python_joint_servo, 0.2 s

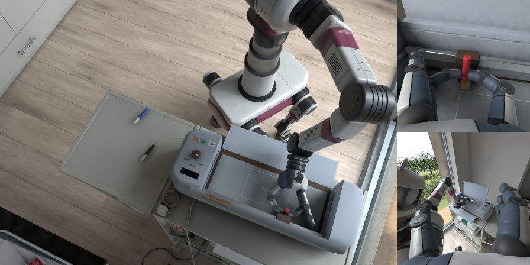R joints 146 72 91 130 -24 -31 78, 288 -80 1497, 20 98 -7, 98 -20 -3, 126, tips 0 -75 145, 23 74 147, 0 74 147, -23 74 147. L joints 132 58 -19 120 -13 81 73, 438 629 974, 73 64 -23, 66 -75 0, 5, tips 0 15 129, 23 -85 143, 0 -8 129, -23 -84 143. Torso joints 262. Camera 762 695 2092, -20 -37 -91, -85 53 -3
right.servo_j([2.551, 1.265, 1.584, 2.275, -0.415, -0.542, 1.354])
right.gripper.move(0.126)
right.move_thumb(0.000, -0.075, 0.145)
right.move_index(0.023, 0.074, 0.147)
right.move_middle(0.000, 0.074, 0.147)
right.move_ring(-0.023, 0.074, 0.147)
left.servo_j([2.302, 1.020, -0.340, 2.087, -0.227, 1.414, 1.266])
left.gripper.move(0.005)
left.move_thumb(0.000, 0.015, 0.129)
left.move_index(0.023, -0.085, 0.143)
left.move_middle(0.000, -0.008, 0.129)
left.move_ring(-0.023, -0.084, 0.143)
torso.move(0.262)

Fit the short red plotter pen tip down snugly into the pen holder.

right.servo_j([2.549, 1.258, 1.582, 2.273, -0.417, -0.538, 1.354])
left.servo_j([2.263, 1.035, -0.308, 2.066, -0.233, 1.415, 1.262])
left.gripper.move(0.000)
left.move_thumb(0.000, 0.002, 0.120)
left.move_index(0.023, -0.089, 0.139)
left.move_middle(0.000, 0.009, 0.119)
left.move_ring(-0.023, -0.089, 0.140)
